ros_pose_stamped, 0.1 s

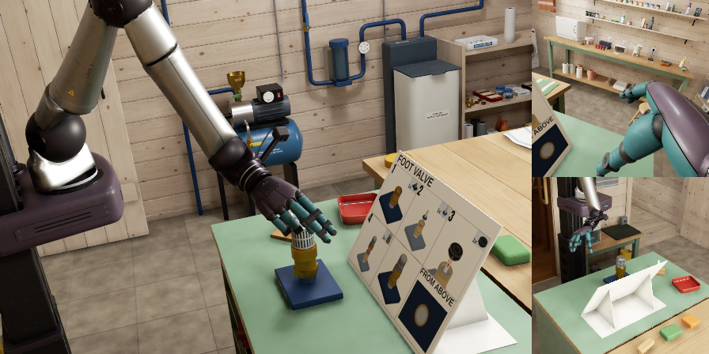R 417 -378 275, 45 -40 -80, -15 -91 38, 96, tips 15 -12 123, 23 106 124, 6 106 125, -10 40 66, -21 39 59. Camera -14 -1262 805, 33 86 -39, 91 -40 -12
pose: {position: {x: 0.4168, y: -0.3780, z: 0.2748}, orientation: {x: 0.948, y: -0.027, z: 0.241, w: 0.205}}
gripper: {position: 0.0960}
thumb: {thumb_x: 0.0150, thumb_y: -0.0122, thumb_z: 0.1230}
index: {index_x: 0.0232, index_y: 0.1056, index_z: 0.1243}
middle: {middle_x: 0.0059, middle_y: 0.1063, middle_z: 0.1253}
ring: {ring_x: -0.0102, ring_y: 0.0396, ring_z: 0.0659}
little: {little_x: -0.0211, little_y: 0.0389, little_z: 0.0593}

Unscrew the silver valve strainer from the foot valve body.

pose: {position: {x: 0.4385, y: -0.2893, z: 0.2588}, orientation: {x: 0.951, y: 0.151, z: 0.247, w: 0.112}}
thumb: {thumb_x: 0.0149, thumb_y: -0.0120, thumb_z: 0.1231}
middle: {middle_x: 0.0054, middle_y: 0.1063, middle_z: 0.1253}
ring: {ring_x: -0.0099, ring_y: 0.0399, ring_z: 0.0665}
little: {little_x: -0.0212, little_y: 0.0389, little_z: 0.0595}
